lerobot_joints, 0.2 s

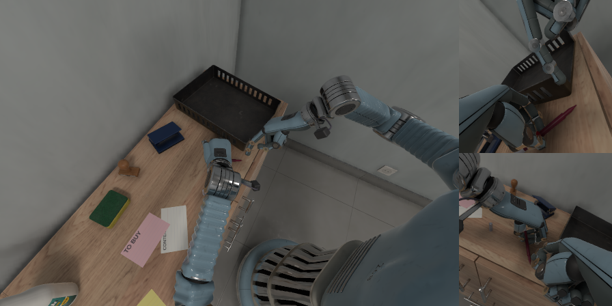R joints 33 51 -19 132 62 -93 48, 411 -107 908, -45 12 -88, 86 33 -39, 0, tips 34 119 86, 32 167 127, 6 63 69, -9 58 62, -21 57 56. L joints 36 33 -37 112 29 -64 16, 531 0 831, 6 7 -100, -77 64 0, 5, tips 17 -76 126, 25 -98 127, 6 -98 127, -11 -97 123, -28 -97 106. Torso joints 361. Camera 281 226 1448, 35 -37 -86, -66 -75 6
{"right_j1.pos": 33.3, "right_j2.pos": 50.6, "right_j3.pos": -19.3, "right_j4.pos": 132.0, "right_j5.pos": 61.9, "right_j6.pos": -92.7, "right_j7.pos": 47.8, "right_grip.pos": 0, "right_thumb_x.pos": 34.4, "right_thumb_y.pos": 119.1, "right_thumb_z.pos": 85.8, "right_index_x.pos": 31.9, "right_index_y.pos": 166.6, "right_index_z.pos": 126.7, "right_middle_x.pos": 6.2, "right_middle_y.pos": 62.6, "right_middle_z.pos": 68.8, "right_ring_x.pos": -9.1, "right_ring_y.pos": 58.3, "right_ring_z.pos": 62.4, "right_little_x.pos": -21.5, "right_little_y.pos": 57.3, "right_little_z.pos": 56.4, "left_j1.pos": 35.5, "left_j2.pos": 32.9, "left_j3.pos": -37.4, "left_j4.pos": 112.3, "left_j5.pos": 28.6, "left_j6.pos": -63.9, "left_j7.pos": 15.9, "left_grip.pos": 4, "left_thumb_x.pos": 16.5, "left_thumb_y.pos": -76.5, "left_thumb_z.pos": 125.7, "left_index_x.pos": 24.6, "left_index_y.pos": -97.9, "left_index_z.pos": 127.2, "left_middle_x.pos": 6.5, "left_middle_y.pos": -97.6, "left_middle_z.pos": 126.7, "left_ring_x.pos": -11.2, "left_ring_y.pos": -97.0, "left_ring_z.pos": 122.6, "left_little_x.pos": -27.9, "left_little_y.pos": -96.7, "left_little_z.pos": 106.1, "t1.pos": 361.0}

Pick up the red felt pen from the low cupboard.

{"right_j1.pos": 33.8, "right_j2.pos": 51.0, "right_j3.pos": -18.5, "right_j4.pos": 132.3, "right_j5.pos": 63.3, "right_j6.pos": -93.5, "right_j7.pos": 48.1, "right_grip.pos": 0, "right_thumb_x.pos": 34.9, "right_thumb_y.pos": 119.0, "right_thumb_z.pos": 86.2, "right_index_x.pos": 31.9, "right_index_y.pos": 166.9, "right_index_z.pos": 126.5, "right_middle_x.pos": 6.1, "right_middle_y.pos": 62.6, "right_middle_z.pos": 68.6, "right_ring_x.pos": -9.3, "right_ring_y.pos": 58.4, "right_ring_z.pos": 62.4, "right_little_x.pos": -21.1, "right_little_y.pos": 57.3, "right_little_z.pos": 56.2, "left_j1.pos": 37.1, "left_j2.pos": 33.7, "left_j3.pos": -36.2, "left_j4.pos": 113.5, "left_j5.pos": 30.6, "left_j6.pos": -66.1, "left_j7.pos": 16.2, "left_grip.pos": 0, "left_thumb_x.pos": 17.2, "left_thumb_y.pos": -84.1, "left_thumb_z.pos": 123.1, "left_index_x.pos": 24.1, "left_index_y.pos": -92.7, "left_index_z.pos": 125.5, "left_middle_x.pos": 6.4, "left_middle_y.pos": -96.3, "left_middle_z.pos": 126.3, "left_ring_x.pos": -11.1, "left_ring_y.pos": -95.4, "left_ring_z.pos": 122.2, "left_little_x.pos": -27.8, "left_little_y.pos": -96.9, "left_little_z.pos": 106.0, "t1.pos": 361.0}
